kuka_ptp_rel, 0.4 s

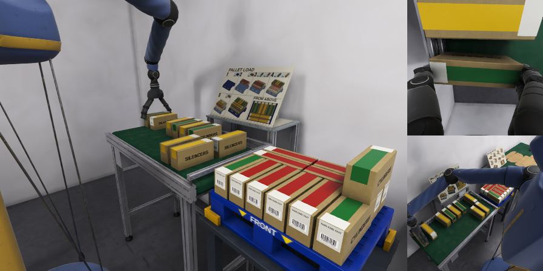R joints 78 6 -112 58 -64 1 -8, 885 20 72, 1 0 -100, -88 47 -1, 152, tips 0 -98 173, 15 101 172, -15 101 172. Torso joints 918. Base. Camera -343 -879 372, 87 39 -30, 41 -91 -2

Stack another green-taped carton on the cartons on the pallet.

PTP_REL {A1 0.48, A2 0.32, A3 0.27, A4 0.78, A5 -0.43, A6 -0.06, A7 0.33}
SET_thumb({thumb_x 0.0, thumb_y 16.2, thumb_z 3.1})
SET_index({index_x 0.0, index_y -13.5, index_z 3.9})
SET_middle({middle_x 0.0, middle_y -14.6, middle_z 3.9})
